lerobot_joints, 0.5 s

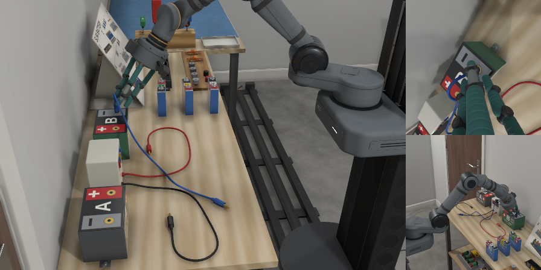R joints 31 -20 35 90 29 31 -33, 759 -110 133, 57 16 -81, -16 -94 -30, 32. Torso joints 683. Base. Camera 666 1132 777, -11 -84 -53, -99 12 1
{"j1.pos": 31.3, "j2.pos": -20.3, "j3.pos": 34.7, "j4.pos": 90.1, "j5.pos": 28.6, "j6.pos": 31.3, "j7.pos": -33.1, "grip.pos": 25, "t1.pos": 682.6, "forward.pos": 0.0, "left.pos": 0.0, "turn_left.pos": 0.0}

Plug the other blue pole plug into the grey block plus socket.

{"j1.pos": 34.4, "j2.pos": -23.3, "j3.pos": 30.8, "j4.pos": 89.6, "j5.pos": 24.2, "j6.pos": 50.7, "j7.pos": -43.8, "grip.pos": 25, "t1.pos": 682.6, "forward.pos": 0.0, "left.pos": 0.0, "turn_left.pos": 0.0}
